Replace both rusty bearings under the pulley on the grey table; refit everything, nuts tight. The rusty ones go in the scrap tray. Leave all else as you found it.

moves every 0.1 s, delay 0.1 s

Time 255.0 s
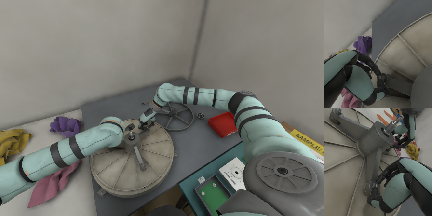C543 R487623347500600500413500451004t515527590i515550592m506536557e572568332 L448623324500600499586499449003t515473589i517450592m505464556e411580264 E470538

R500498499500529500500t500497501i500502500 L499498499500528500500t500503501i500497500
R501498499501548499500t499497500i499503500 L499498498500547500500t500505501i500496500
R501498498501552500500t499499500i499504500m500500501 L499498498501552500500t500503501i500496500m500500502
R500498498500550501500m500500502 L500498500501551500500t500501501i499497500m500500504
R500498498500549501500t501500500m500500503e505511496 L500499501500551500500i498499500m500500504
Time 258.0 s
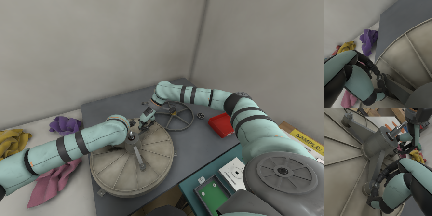C543 R487623347500600499417499445006t514525590i515551592m506536556e570569332 L448623324500600500590500456006t514474590i515448592m505463557e411576266 E470538

Rt500499500i499504500m500500503 Lt500501500i499497500m500500503
Rm500500504 Lm500500504
Rt500501500 Lm500500504
R500499499 L500499498
Lm500500502
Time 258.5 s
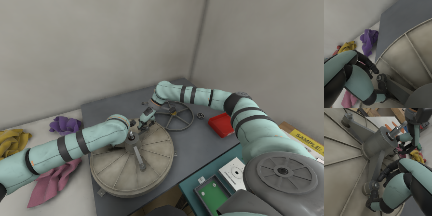C543 R487623347500600499417499445011t514522590i515556592m506536560e570569332 L448623324499600500590501456011t514477590i514444592m505463560e412576266 E470538

hold
hold
R500499499501525499500 L500498499500525499500
R501499500501549499500 L499499499499549499500
R501497498501554501500t501500500m500500501 L499498498500554500500e465503472
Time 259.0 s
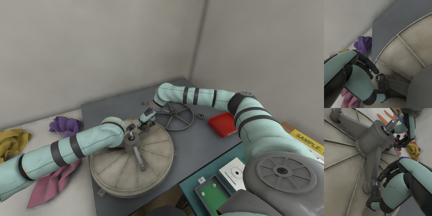C543 R488623347501600500405501468011t514523590i515556592m506536560e573568330 L448623324500600499575499434011t514477590i514444592m505463562e409578263 E470538

R501497497501552501500 L499498499501553500500
R500498497500550500500m500500501e506507496 L499498500501552499500
R500499499500551501500m500500501e498523496 L500499501500551499500
R500498501501553501500 L500499501500552499500
R501498501501554500500 L500498500501554499500
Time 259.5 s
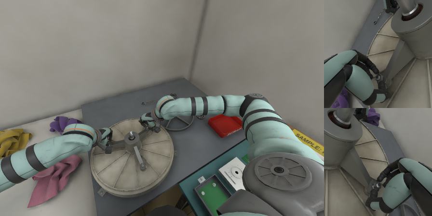C543 R488623347500600499422501562011t515523590i515556592m506536562e581568328 L448623325499600499485498401011t514477590i514444592m505463562e393577251 E470538

R501498499501556500500t500504501i500495500 L500498499501556499500t500496501i500505500
R500498498501558500500 L500498500500557499500i501506500
R500498499502549499500t500504500i501494500 L500497501500548498500t500496500
R500497499502525498500i501494500 L501497500500526498500i500500499
R501498499500507499500t500497500i501494500
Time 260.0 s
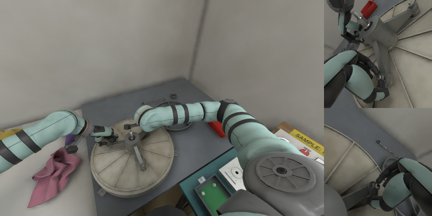C543 R489623347499600500505500600005t514526591i515551592m506536562e564577331 L449623325500600500411500455005t514473591i515449592m505463562e393573252 E470538

Ri500496500 L502498498501501500500t500500499i500504498
R501499499500492499500t500502498i500497498 L501498498501492500500t500497497i501508497m500500497
R500499499500470499500t501507497i501494496m500500498 L499499498500469500500t501493496i502510496
R500499498500451500500t501510496i502492494m500500497 L498499498499451501500e488493489
R500498498500444500500 L499499497500446500500t501493497i501509496m500500497
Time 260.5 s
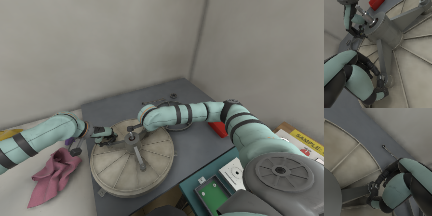C543 R489623347500600499478501598003t515526590i515547592m506536561e567577330 L448623325499600500427499431003t514472589i515451591m505463560e391572250 E470538

R499498499500444500500t501509497i502491495m500500497 L500499497501445500500i501509496
R499498499500445501500 L500499497501445500500m500500497
R500499498499446501500m500500497 L500499497501446500500m500500497
R500498499500446501500 L500499497501446500500
R499498499500447501500t501506497m500500498 L500499497500446500500t501494498m500500498
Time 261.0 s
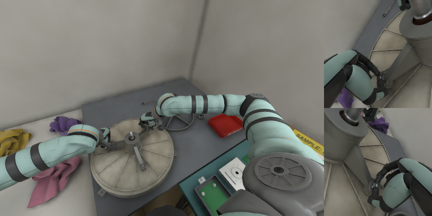C543 R488623347501600500404502529002t514528590i518548591m506536557e581568328 L448623325500600499522499403003t514472589i515451592m505463556e394574252 E470538

R499498499499446501500t501503498i500496498m499500500 L501499497500445501500t501497499i501504498m500499500
R499498499499443501500t500500499i499500500m500500501 L502499498500444501500t499500500i500499500m500500501e538493531
R499498498500459501500t500499500i500501500 L502499498500460501500t500501500
R500498498500484501500t500498500i500501500 Lt500502500i500498500
R500498499500514500500t500498500i501502499 L500498499500514501500t500503500i499498500
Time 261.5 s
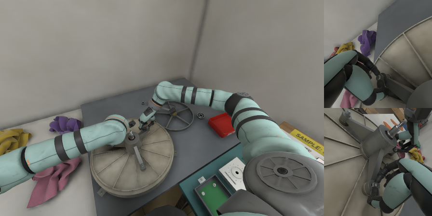C543 R487623347500600500416500446004t514526590i518549592m506536557e571569331 L448623324501600499589499454005t514473590i515450592m505463556e410573266 E470538

R501499499500541499500t499496500i500503499 L499498499500541500500t499504501i499496500
R501499499500552499500i499506500m500500503 L499498498501552500500t500503500m500500501
R501498498501553500500t500499500i497506500m500500504 L499498499501553500500t500501500i499497500m500500504
R500498498501551501500m500500504e510501495 L499498500501552500500i500498500m500500505e470493476
R500498499500551501500t501500501i498501500e501519495 L500499501501552499500m500500504
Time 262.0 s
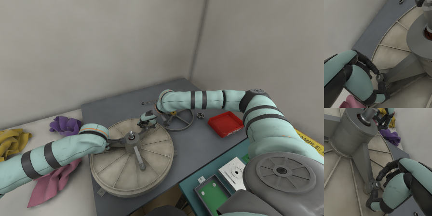C543 R488623347502600500402501522011t514523590i516556591m506536560e580564330 L448623324499600499530499405011t514477590i514445592m505463558e398577256 E470538

R500498500501554501500i499499500m500500502 L500499501500554499500m500500503
R500498500501556501500 L500498500500555499500t501500501
R501498499501556500500t500503500i500497500 L500498500500555499500t501497501i500504500
R501498498501556499500t500505500i500495500 L500497500500555499500t501495501i501505500m500500501
R500497498501552499500 L500497501501552498500t500496500i500505500
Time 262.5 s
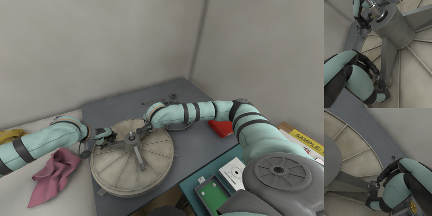C543 R489623347499600499470501595009t515524591i515555591m506536562e573575330 L448623325498600499433498426009t515476591i515446592m505463562e390571250 E470538

R500498499502531499500i500495500 L501497500501532498500t500497500i501505500
R500498499501510499500t500497499i501495500 Lt500500499i501505500
R501498499500502499500t500497499i501495500 Lt500501499i501502499
R501499499500497499500i500495500 L501498499500496500500t500497498i500504497m500500498
R500499499500477499500t500503499i500498498 L499499499500477500500t501493496i501507495m500500497
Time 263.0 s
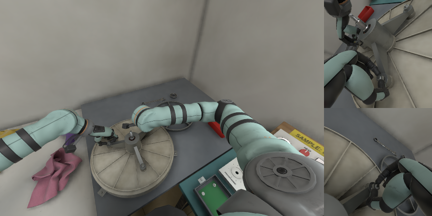C543 R489623347500600500507500600006t514524590i516548592m506536562e562578331 L449623325500600500410500456005t515474590i516451592m505463562e393572253 E470538

R500499498499456500500t501507498i501495496m500500498 L498499498500456501500t501492496e488492490
R500499498500446500500t501510497i502493495m500500497 L499499497500447500500t501491497i502509496m500500497e492502490
R499498499500445500500t501508497 L500499497500446499500e501515495
R499498499500446501500t500508497i501491496m500500497 L500499497500446500500t501492497m500500497
R499499498499446501500m500500497 L500499498501447500500i501510495
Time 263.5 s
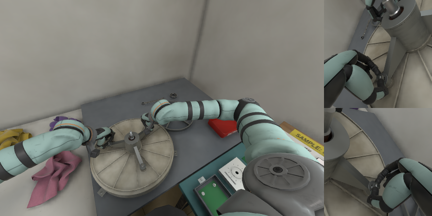C543 R488623347501600499429501571002t515527590i517548591m506536559e577573328 L448623325500600499474499403002t515472590i516451592m505463558e390572249 E470538

R499498499499446501500t501507497 L500499498501447501500m500500497
R500498499500447501500m500500497 L500499497500446501500
R500498500500446501500t501504498i501495497m500500499 L500499497500445501500t500495498i500506497m500500499
R499498499499444501500t500501500i500499500m500500501 L501499498500444501500t500499500i500501500m500500501
R499498498499451502500t499499500i500501500 L501498498501452501500t499501500i500499500m500500502
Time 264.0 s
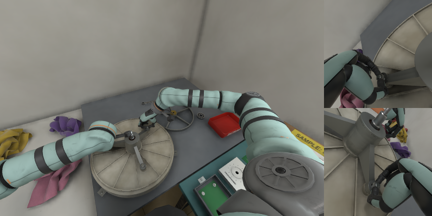C543 R488623347501600500403501476002t515528590i515549591m506536556e578567330 L448623324501600499570499428002t515472590i516451592m505463555e403578259 E470538

R499498498500473501500t499498500i500501500 L501498498501474502500t500502500i501498500
R499498499500502500500t499498500i500501499 L500499499500502501500t500502500i500497500
R500498499500531500500t500497500i500502500 L499499499500531500500t500503501i500497500
R501498499501549500500t499496500i499504500 L499498498500549500500t500504500i500496500e469509474
R501498498501553500500t500499500 L499497498500553500500t500503500i500496500m500500501
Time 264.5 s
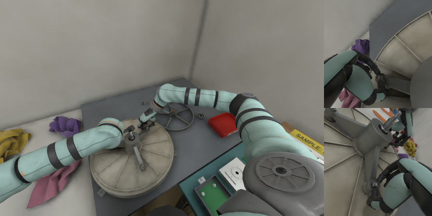C543 R488623347501600500403501474007t514524590i515552592m506536557e575569330 L448623324500600499571499430008t514476590i516447592m505463557e408579262 E470538

R501498498500552500500 L500498500501553500500t500501500i499497500m500500503
R500498498500551501500i500502499m500500502e504514495 L500499501501553499500m500500504
R500498500501553501500t500500501i500501500m500500504 L500499501500553499500i498500499m500500504
R500498500501555501500i500501500 L500498500500554499500
R500498499501556501500t500501500i500499500m499500503 L500498500501556499500t500499500i499502500
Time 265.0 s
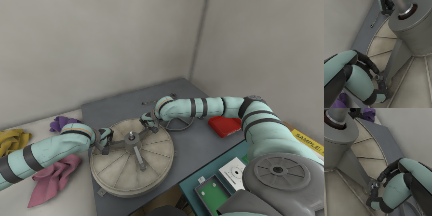C543 R488623347501600499426501568010t514524590i515555591m506536560e581570328 L448623325499600499478498403011t514477590i515444592m505463561e392576250 E470538

R501498498501556500500t501505500i501495500 L500498500501556499500t500495500i500505500m500500501
R501498498501556499500 L500497501500555499500i501505500
R500497499501541499500i500495500 L501497500501541498500i501505500
R499498499501517499500t500498500i500495500 L501497499501518498500i501505500
Ri500495500 L501498499t500503500i500505500
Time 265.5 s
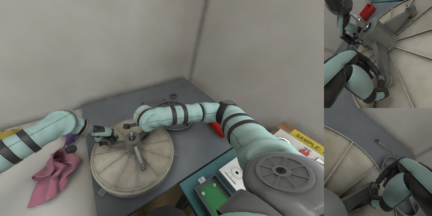C543 R489623347499600500507500600004t515526591i515550592m505536562e563578331 L449623325500600500410501456004t514473591i515450592m505463562e393573252 E470538

R501498499i501495500 Lt500501499i500502498
R501498499500500499500t500502499i500498499 L501498499500500500500t501496497i501504496m500500498
Rt501507497i501495496m500500498 Lt501492496i502507495m500500497
R500499498500495500500t501510496i502493495m501500497 L499498498500495500500
R500499498500475500500 L498499498500474501500t501492497i501508496m500500497
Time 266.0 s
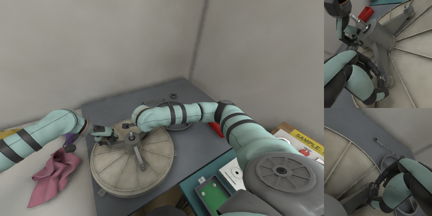C543 R489623347500600500507500600003t515526590i515547591m505536561e562578331 L449623325500600500410500456003t515473590i516452591m505463560e394574252 E470538

R500499499499454500500t501510496i501491495m500500497 L498499498500454501500t501492497i501509496e487491489
R499498499500446500500 L499499497500446500500m500500497
R499498499500444500500i501491496m500500497 L499499497500444500500
R499499499500443500500 L499499497501444500500m500500497
R500499498499444501500 L500499497501444500500
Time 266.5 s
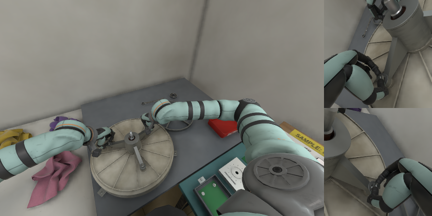C543 R488623347502600500426501568002t515528590i515548591m505536557e578573328 L448623325499600499478499403003t515472590i517451592m505463556e390571250 E470538

R500499499499445501500i502491495m500500497 L500499497501445500500
R499499499499446501500t501507497i502491495 L500499497501446501500m500499498
R499498499499446501500t500504499i500496498m500500499 L500499497500445501500t500497499i500505498m500500499
R499498499499444501500t499500500i499500500m500500502 L501499497500443501500t499500500i499500500m500500501
R499498498499457501500t500499500i500501500 L501499498501457501500t500501500i500499500
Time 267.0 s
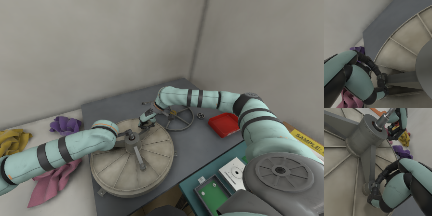C543 R488623347501600500405501470002t515528590i515549592m505536554e577568330 L448623324501600499574499433003t515472590i516451592m506463554e403575261 E470538

R499498498499481501500t500498500i500501500 Lt500502500i500498500
R500499499500511500500t500498500i500501500 L500498499500511501500t500503500i500498500
R501499499500539499500t499497500i499502500 L500498499500538500500t500504501i500496500
R501498499500552499500t499496500i499506499m500500503 L500498498500552499500t500504500
R501498498501554500500t500498500i499507499m500500505 L499498499501555500500t500501500i499496500m500501503e465500472
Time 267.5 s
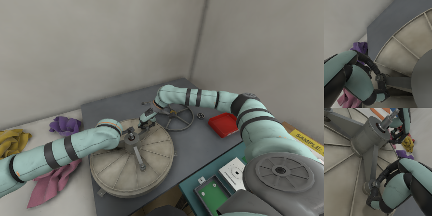C543 R488623347501600500402501481007t514524590i515552592m505536556e576569330 L448623324500600499566499425009t514477590i516447592m505463555e406576262 E470538

R501498498501553501500m500500505e511502495 L499499500501554500500m500500505
R500498499500553501500i500501500e502522494 L500499500500554499500m500500505
R500498500501554501500 L500498501500554499500m500500504
R501498500501555500500m500501501 L500498501501555499500
R501498499501556500500t500503500i500498500 L500498500501555499500t501497501i500504500m500500502
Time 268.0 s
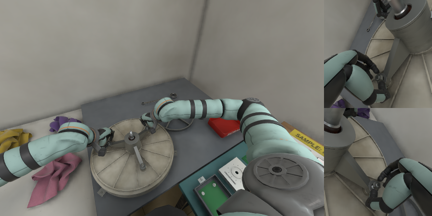C543 R488623347500600499433501574011t515523590i514557591m505536561e580572328 L448623325498600499469498405011t514477590i515444592m505464561e391573250 E470538

R500498499501556499500t500505500i500496500m500500501 L499497500500555499500t501495501i500506500
R500498499501552499500i500496500 L500497501500552498500t500496500
R500498499502531499500i501496500 L502497500501532498500t500497500i500506500
R500498499501510499500t500497500i501496500 Lt499500500i500500499
R501498499500502499500i501496500 L501498498500501500500t500500499i501503498m500500499
